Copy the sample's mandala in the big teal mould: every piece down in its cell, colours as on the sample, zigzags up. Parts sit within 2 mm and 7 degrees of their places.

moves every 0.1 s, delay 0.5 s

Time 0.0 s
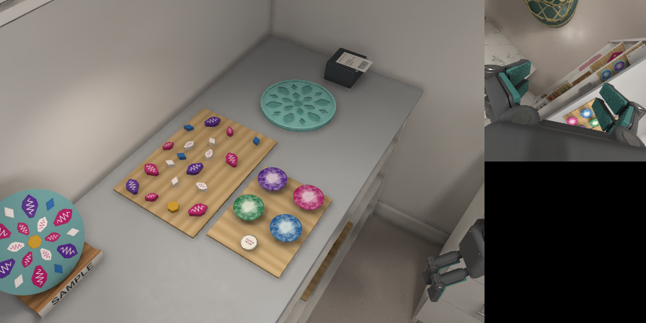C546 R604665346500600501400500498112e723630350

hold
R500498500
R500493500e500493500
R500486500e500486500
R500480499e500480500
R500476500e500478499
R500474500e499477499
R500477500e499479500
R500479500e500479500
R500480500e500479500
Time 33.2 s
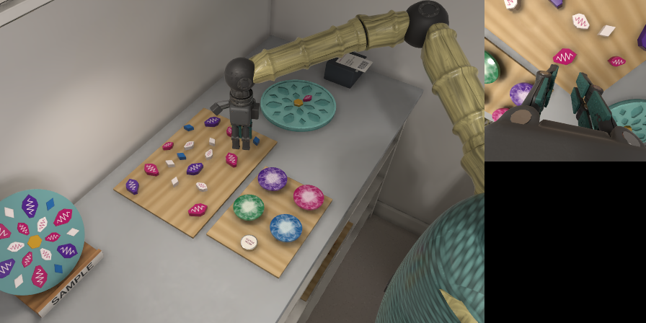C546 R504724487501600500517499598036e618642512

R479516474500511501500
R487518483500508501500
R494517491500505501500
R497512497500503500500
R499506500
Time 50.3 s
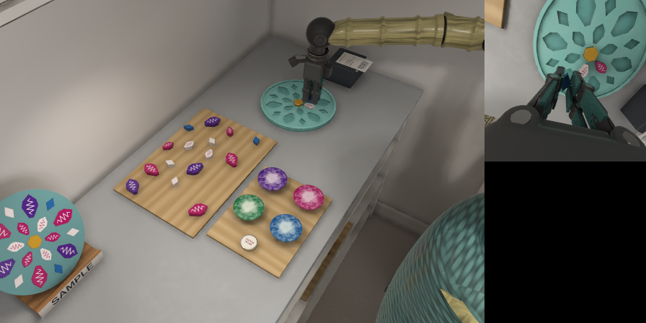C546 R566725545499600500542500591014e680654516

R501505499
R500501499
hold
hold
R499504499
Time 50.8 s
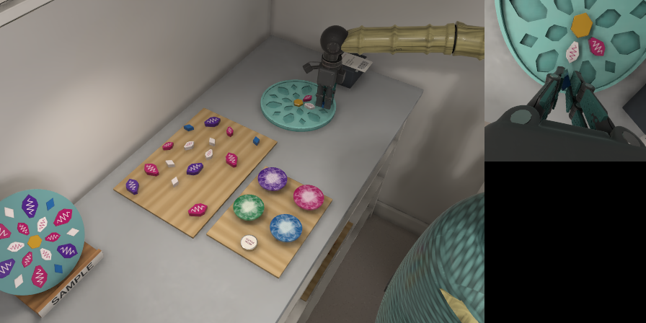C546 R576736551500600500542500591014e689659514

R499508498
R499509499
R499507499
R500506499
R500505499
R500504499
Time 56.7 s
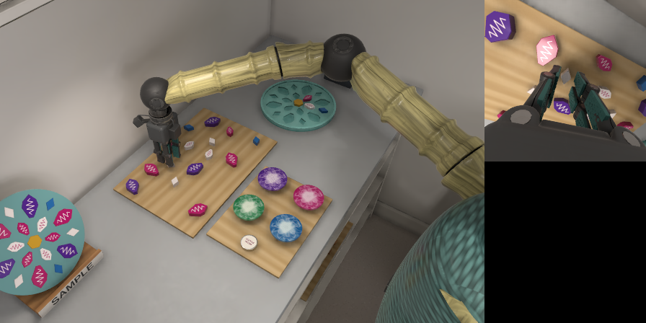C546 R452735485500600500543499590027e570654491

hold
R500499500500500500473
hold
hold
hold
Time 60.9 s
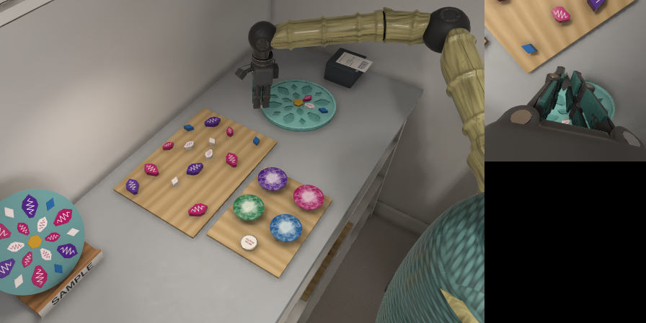C546 R524723537500600500485500599014e642650518

R544502531500491500500
R544506530500491500500
R540511528500491500500
R534516523500491499500
R523519516500492499500
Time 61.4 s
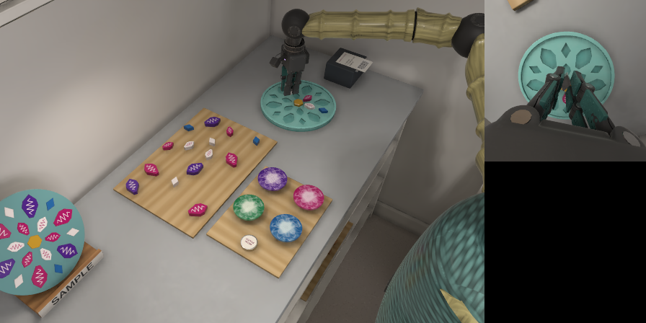C546 R549724555500600500468500595014e663655519

R514521509501494500500
R506518504501496500500
R502512501
R500505499
hold
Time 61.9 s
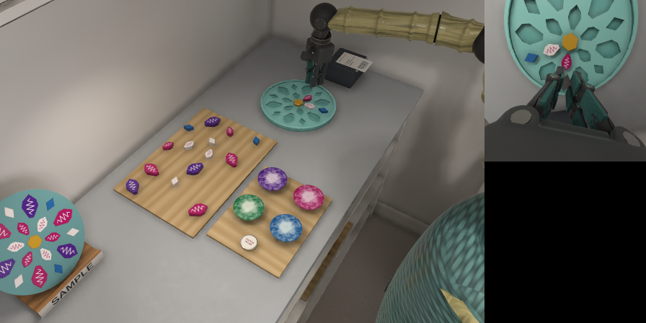C546 R570728571500600500452500588014e677659517

hold
hold
hold
hold
R499499499
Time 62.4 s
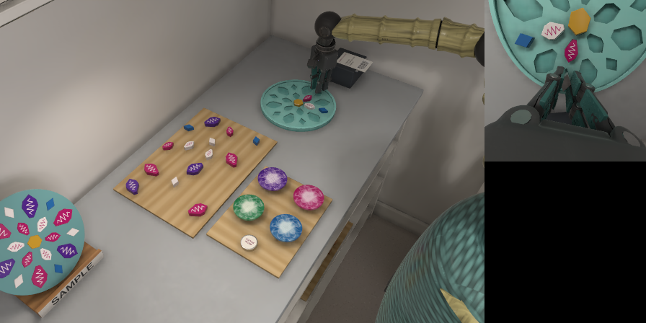C546 R574737574500600500446500584014e679662517

R498499499
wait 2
R500499499
hold
R500502499
R502507498500501500500
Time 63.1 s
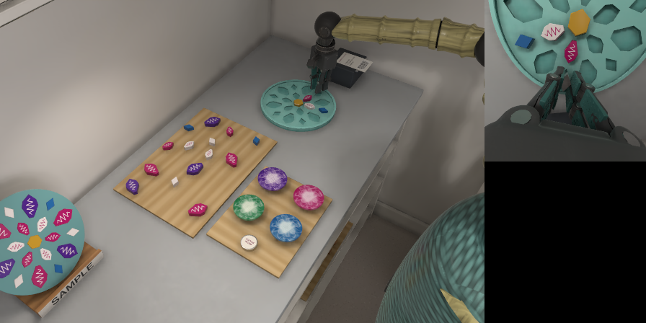C546 R574736574500600500446500584014e679662517

R502509498500502500500
R501508499
R500506500
R500506500
R500504499
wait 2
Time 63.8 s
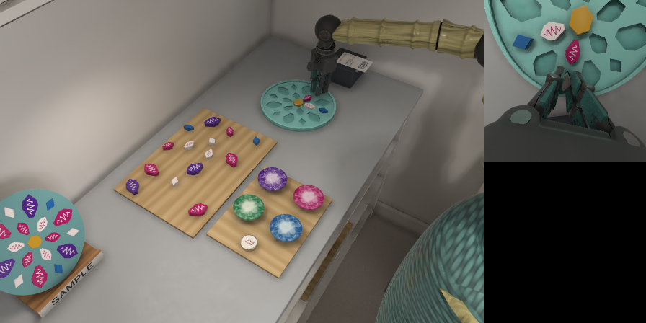C546 R575740573500600500448500585014e679663517

R500500499500500500510
R500500499500500500506
hold
hold
R499496499
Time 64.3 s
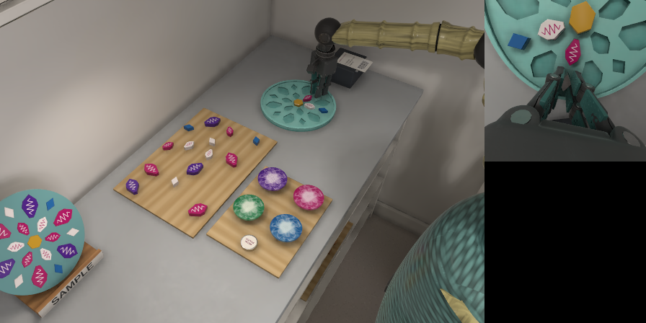C546 R575742573500600500448500585014e679663517

R499490499
R497481498
R492471495
R481466489e491491501
R468469481500499500500e481490503
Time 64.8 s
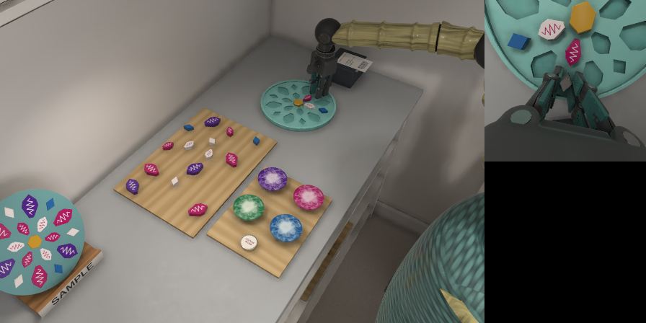C546 R575742573500600500448500585021e679663517

R458477475500498499516e473489504
R453485472500497499500
R452492470500497500500
R452497470500497500500
R451499471500497500500
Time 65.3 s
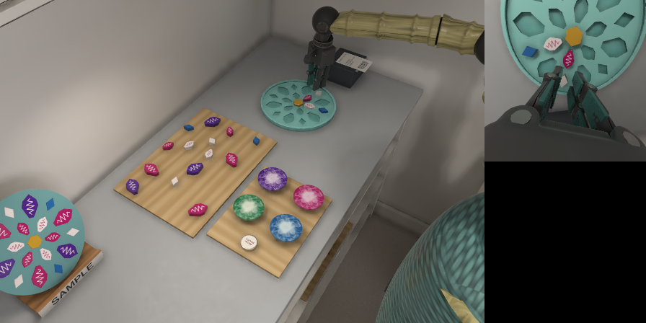C546 R569729570500600500448500585021e678660517

R450500471
R451500470500498500500
R452500470500497501500
R452500471500497501500e459499498
R452499471500497500500e458499496
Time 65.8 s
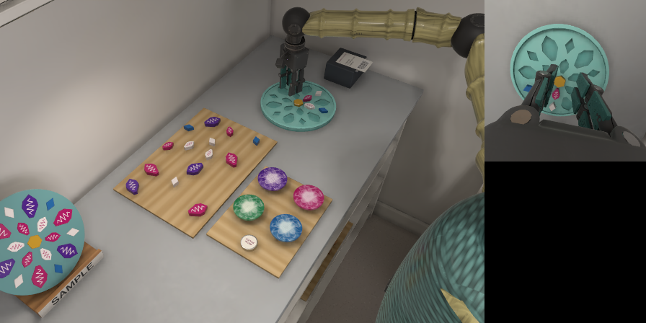C546 R544723554501600500443500582037e661654519

R451500471500497500500e456498494
R451500471500497501500e456499493
R451500470500497501500
R452499471
R451501470500497500500
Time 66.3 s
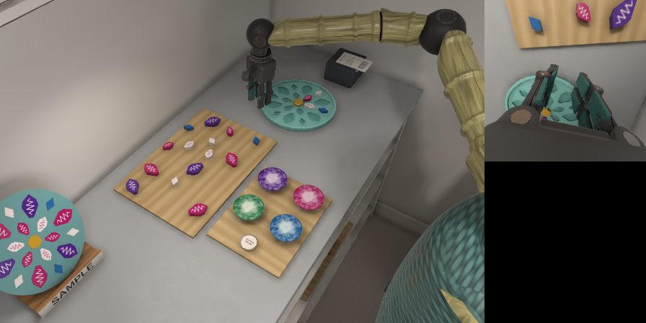C546 R516724537501600500439500579037e633651518

R452503471500497500500
R454506472500497501500
R457509475501497501500
R466513480
R476518485500498501500
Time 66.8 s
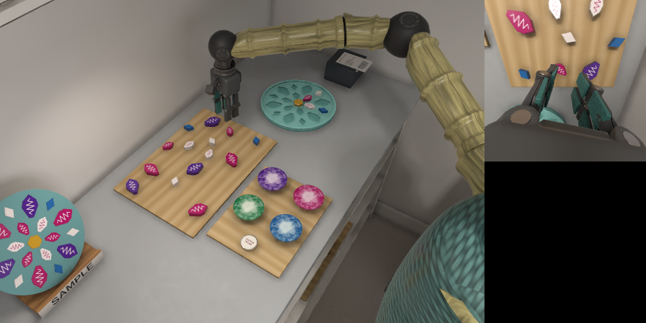C546 R492724522501600500436500577037e613651513

R487518492500498501500
R495515497
R499508499
hold
hold
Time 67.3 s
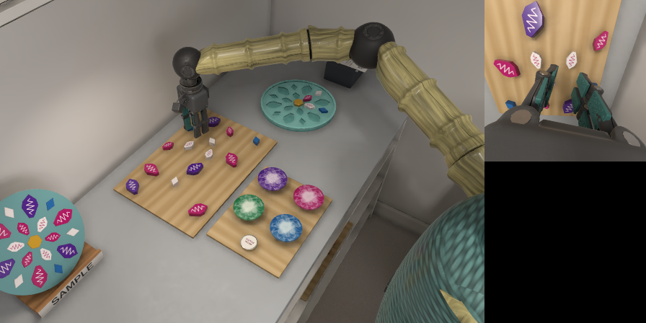C546 R470729509501600500432500573037e590653504

R500500500
hold
hold
hold
R501500500
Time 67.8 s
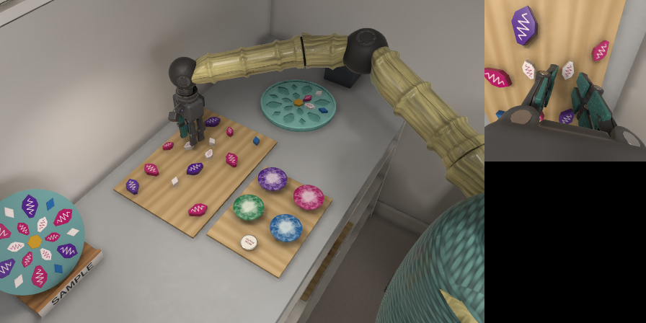C546 R468734507500600500431500572037e586657503

hold
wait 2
R500505501
R500510502
R500513501
R500511500
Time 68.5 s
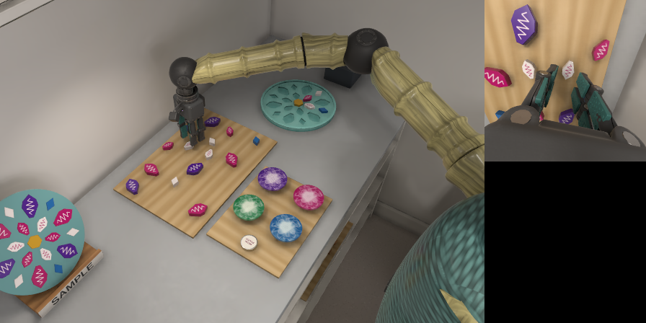C546 R468735507500600500431500572037e587657503

R500507499
R500504500
R500502500
hold
R500499500500500500464
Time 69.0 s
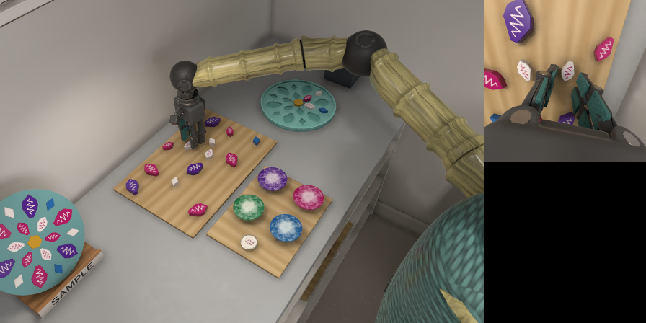C546 R468739508500600500431500572037e586659503

hold
hold
R500500499
R500499499
R500496500
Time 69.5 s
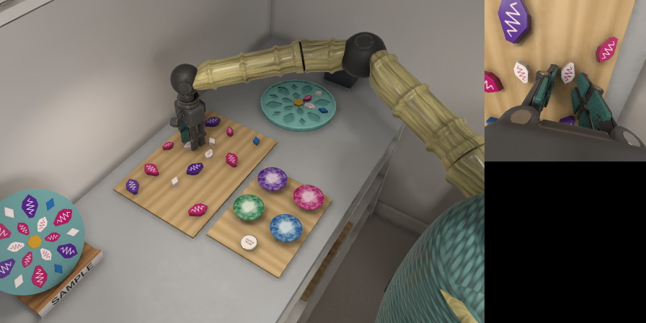C546 R468740508500600500431500572037e586660503

R500492500
R500486499
R500483499
R500488500
R500496500
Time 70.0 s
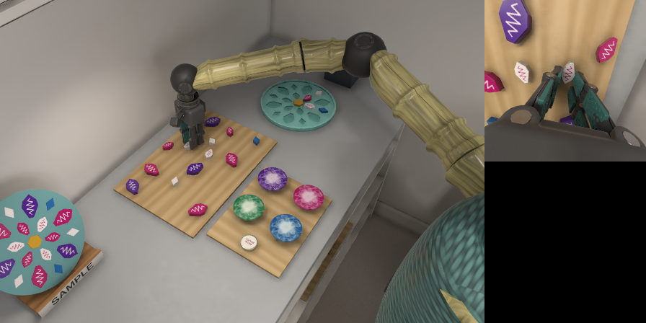C546 R468740508500600500431500572022e586660503

hold
hold
R501494500500498500500
R503488502500495500500
R510482507500492500500
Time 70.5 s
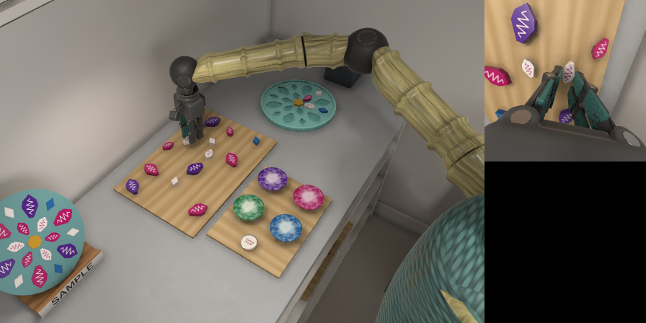C546 R468734508500600500431500572022e587657503

R519480514500491500500
R529482522500490500500
R537487528500489500500
R541492531499489500500
R543496532499489499500
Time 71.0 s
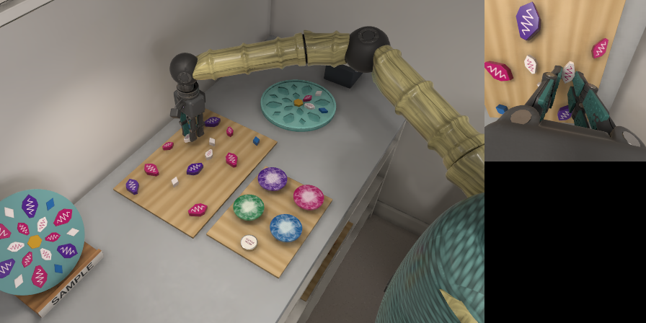C546 R469731509500600500427500569022e588656503

R543498531500490499500
R542499531500490500500e540504512
R542499532500489500500e538507511
R543499532500489499500
R543500532500490499500
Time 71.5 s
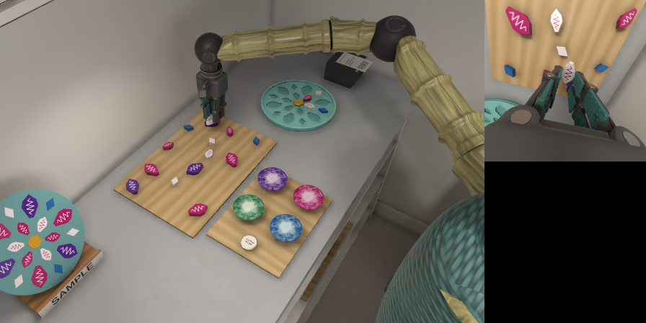C546 R489724525500600500414500551022e608652512

R542499532500490500500
R542499532500489500500
R543499532500489500500
R543500531500489500500
R543501531500489500500
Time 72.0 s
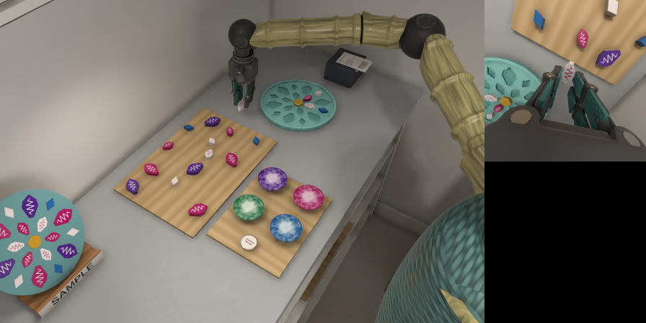C546 R510724541500600500406500535022e625654517

R542503531500490499500
R541506531500490499500
R536511527501489500500
R531515523501490500500
R521519515500491500500e512513501
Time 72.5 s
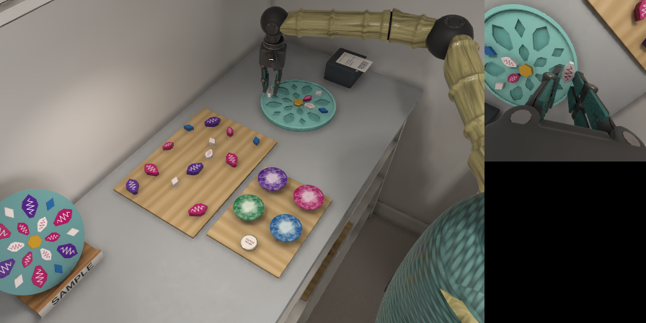C546 R533724558499600500401500516022e645656520

R512520508500493500500
R505517504501496500500
R501510501501498500500
R500504499
hold
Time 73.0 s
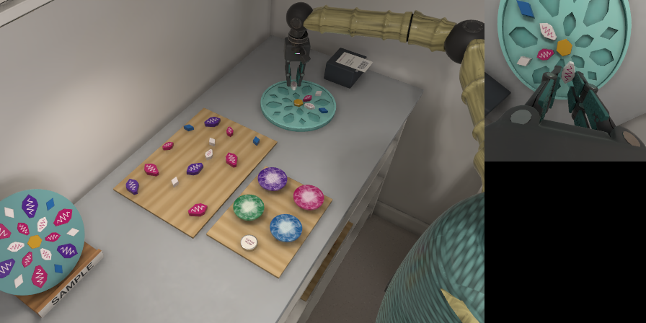C546 R552729574500600500400500496022e659660520

hold
hold
hold
R499499499
hold
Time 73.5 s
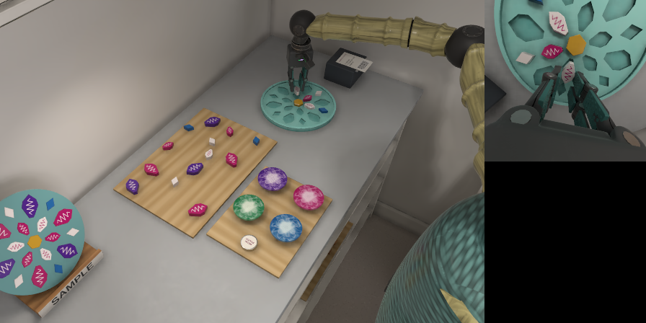C546 R554736575500600500400500491022e660664520

R499499499
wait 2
R499504498
R500509498
R500510499
R500508499
R500506499
R500505499
hold
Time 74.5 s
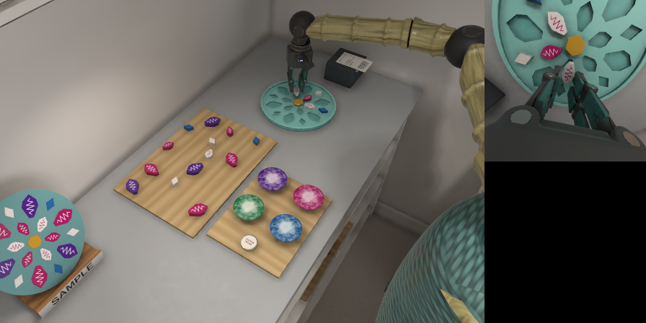C546 R554737575500600500400500491022e660664520

hold
hold
hold
hold
R500500499
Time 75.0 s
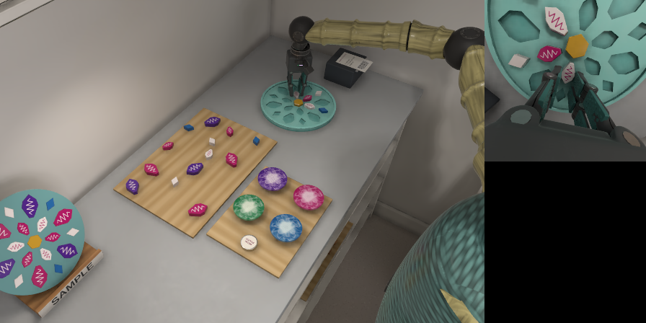C546 R554741575500600500400500491022e660665521

hold
hold
R500500500500500500510
R500500500500500500506
hold
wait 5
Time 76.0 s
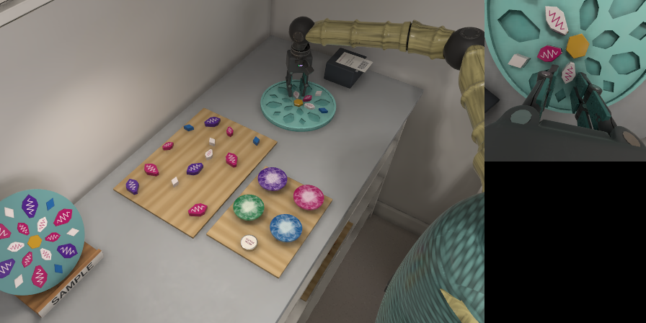C546 R554742575500600500400500491033e660665521

R499496499
R499491499
R497482497
R493472494
R483467488500502500500
R470470480500504499500
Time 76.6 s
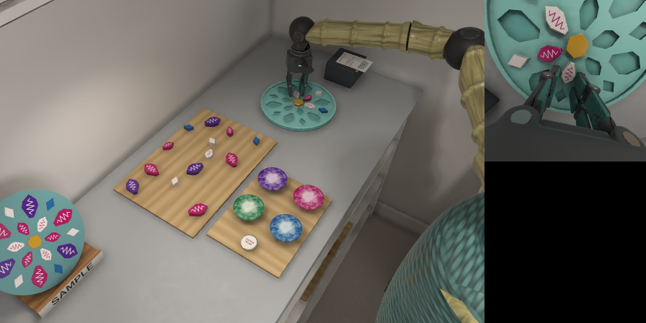C546 R554741575500600500400500491029e660665521

R460478474500507499507
R454486471500511500500
R454493470500514500500e465496500
R453497470500514500500
R453500470500514500500
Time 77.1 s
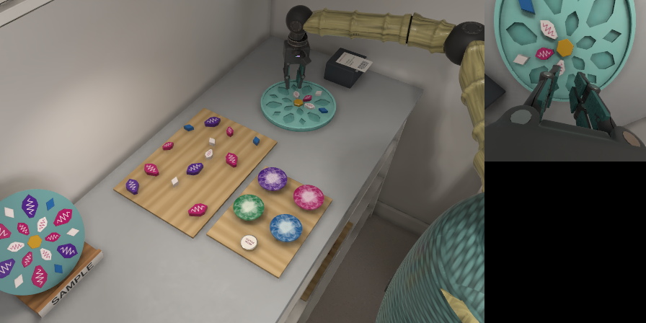C546 R549729571500600500400500493029e659661520

R453499469500514500500
R453499469500513500500
R453499469500513500500
R453500469500514500500
R452500469500514501500
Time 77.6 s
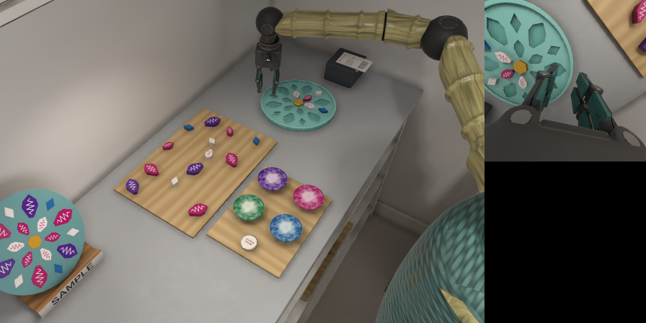C546 R525724555500600500401500515036e641656519

R452500469500513501500
R453500469501513500500
R453500469501514500500
R453500469500514500500
R453501469500514501500
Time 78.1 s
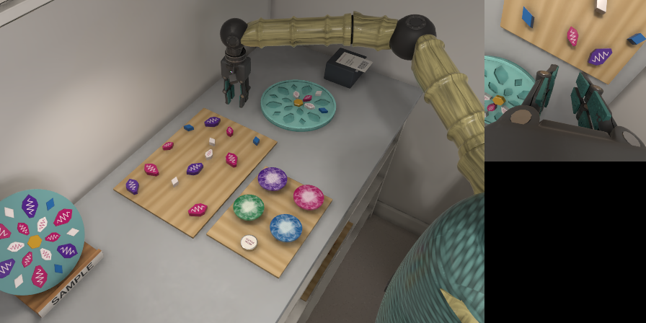C546 R500724538501600500408501540036e619654515

R453502470501513501500
R456505471501513500500
R460510473500514500500
R468515479500513501500
R478518486501510501500
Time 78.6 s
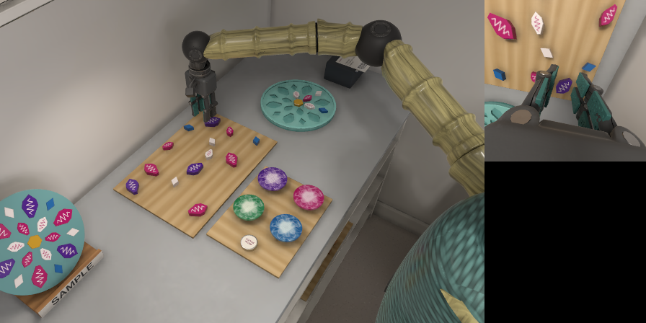C546 R474724521501600500421501562036e595653507

R488517492501507501500
R494514496
R499508500500501500500
hold
hold
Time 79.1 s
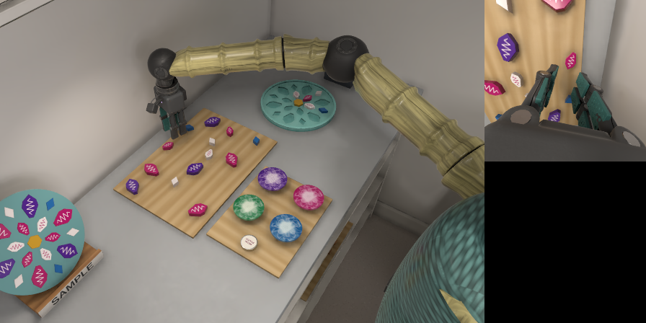C546 R454729508501600500439500579036e573657494

hold
R501506501
R502511502
R502513501
R501511500
R500507500
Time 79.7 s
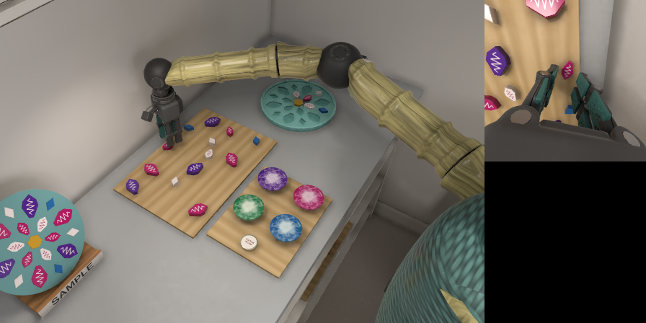C546 R451734506501600500443500582036e569660492

R500504500
hold
R500500499500500500465
hold
hold
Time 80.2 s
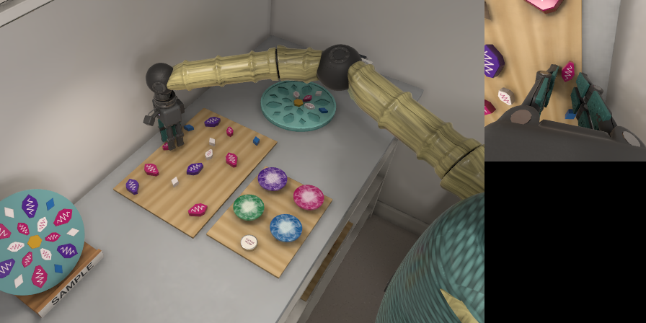C546 R452739506500600500442500582036e570662493

hold
R500499500
R500496500
R500491500
R500486500
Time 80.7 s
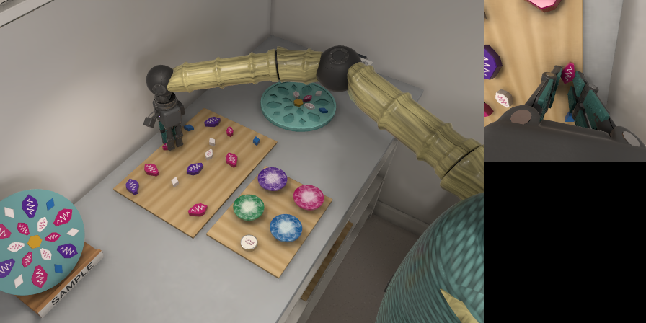C546 R452740506500600500442500582023e569663493

R500484500
R500489500
hold
hold
hold
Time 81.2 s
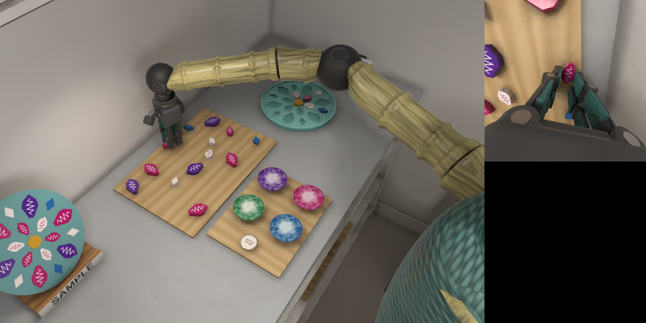C546 R452737507500600500442500582023e570661493

R501494499500505500500
R504488500500511500500
R513481504500518500500
R524479509500523500500e526486515
R537481513500524500500
R546486516500524500500
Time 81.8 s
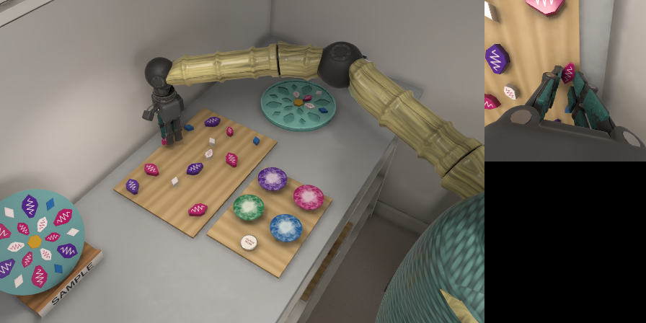C546 R452734507500600500442500582023e570660492

R551491517499525499500
R552496517499525499500
R552499518500525499500
R553499518500525499500
R552499518499525499500
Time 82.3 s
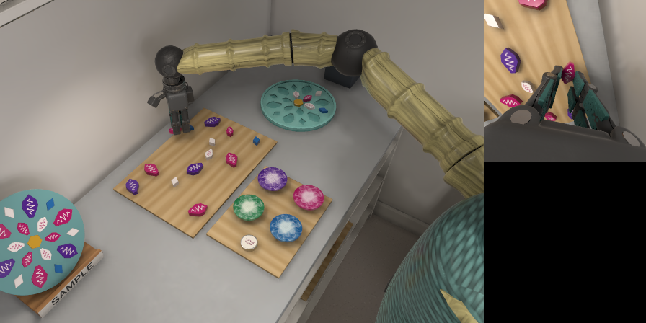C546 R462726510500600501473499596023e581653499

R552500518499525499500
R551500518500525500500
R552499518500525499500
R552498517500524499500
R552500517500524499500
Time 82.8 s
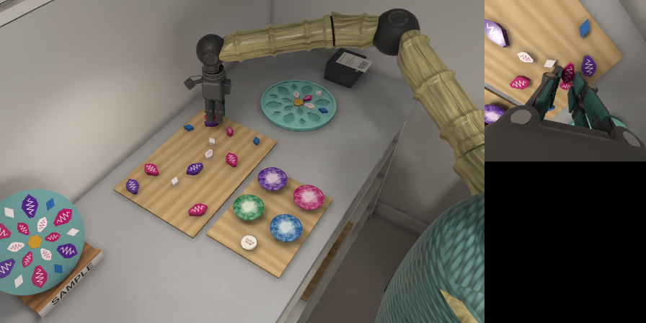C546 R489724520500600501519499598023e608646510

R552500518500525499500e550502503
R552500518500525499500e549505502
R552503518500525499500
R550507517500525499500
R545512515500525500500
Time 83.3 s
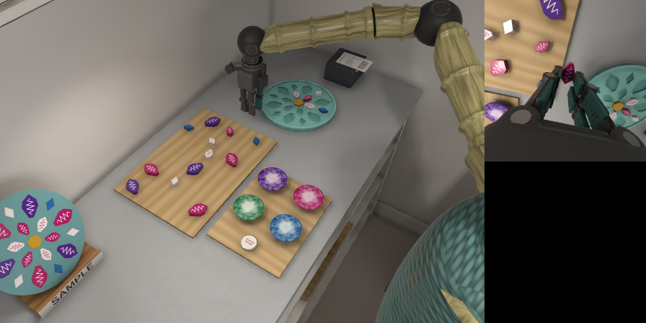C546 R517723531500600501561500579023e634643516

R538516513500524500500
R526520509500520499500
R515521505500516499500
R506518501500510499500
R502511500500504500500
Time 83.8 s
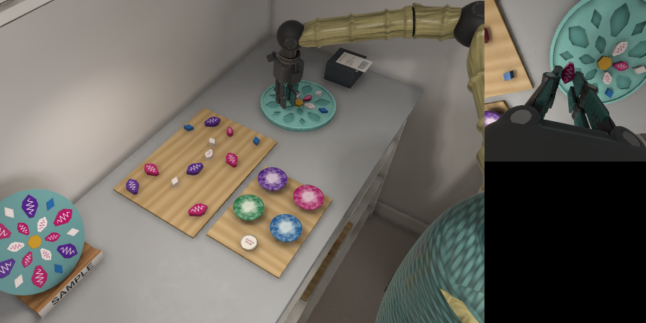C546 R545725541500600501590500543023e661645517

R500505499500501500500
R500501499
hold
hold
R498501499
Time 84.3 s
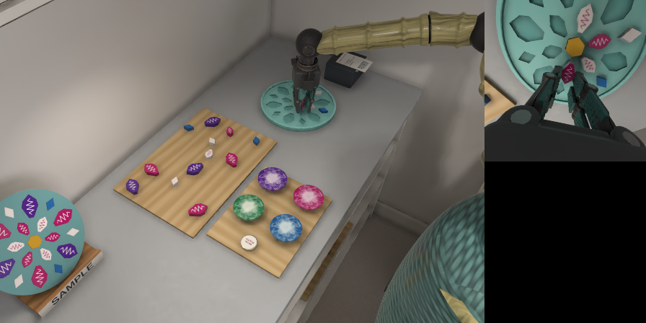C546 R557736546500600500599500510023e670650517

R497503499
R497504499
R499504499
R500505499
R500507499
R499507499
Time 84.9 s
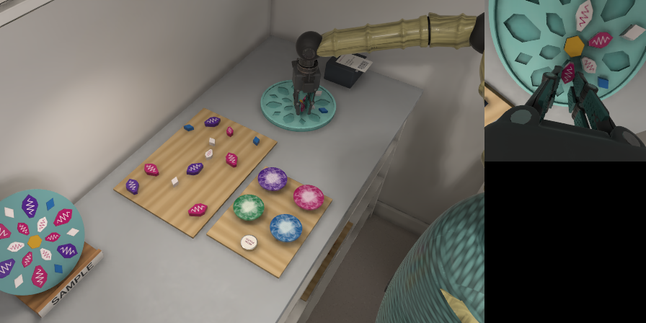C546 R557737545500600500600500510023e670650517

R500505500
R500502500
hold
hold
R500500499500500500510
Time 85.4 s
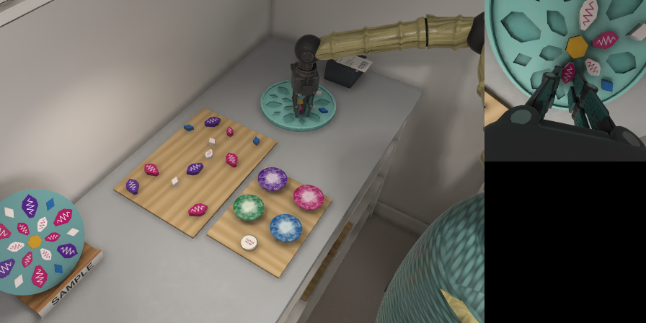C546 R557740545500600500600500510023e669651517

R500500499500500500506
hold
hold
R499496500
R499490500
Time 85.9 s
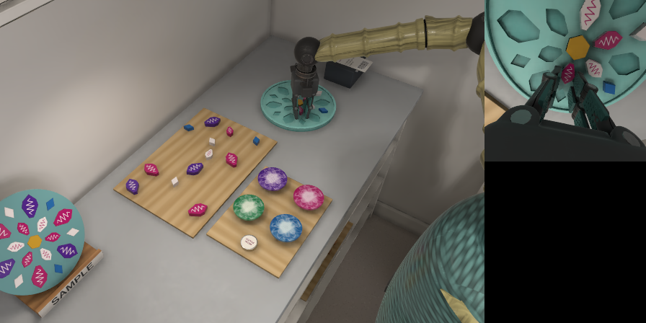C546 R557741545500600500600500510023e669651517

R497480497
R493471493
R483467486500501500500e491489499
R470470477e479487500
R461479470500501499500e469485500
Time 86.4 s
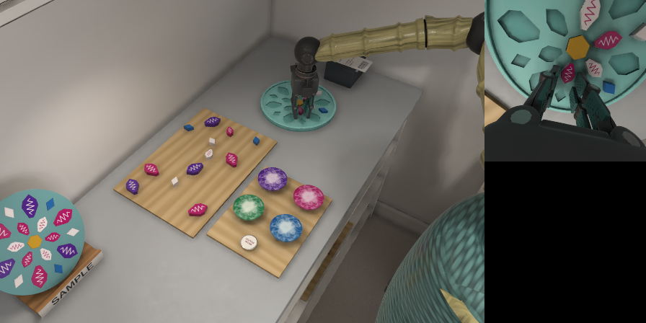C546 R556741545500600500600500510029e669651517

R457487466500502499500
R456493465500503500500
R455497465500503500500
R455499465500503500500
R455500465500503501500
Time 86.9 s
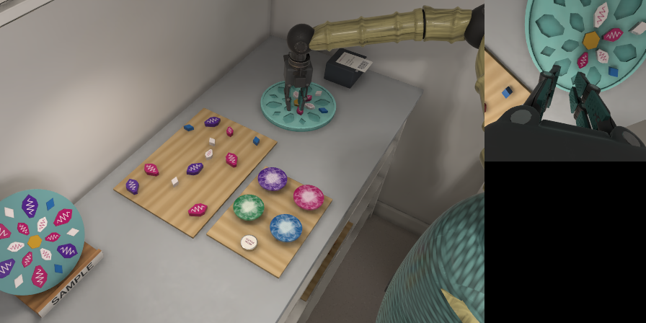C546 R547726538500600500600500509029e665646517

R455499464500503501500e456495495
R455499465500503500500e455496493
R455500465500503500500e454496491
R455500465500503501500e455496489
R455500465500503501500e455496487
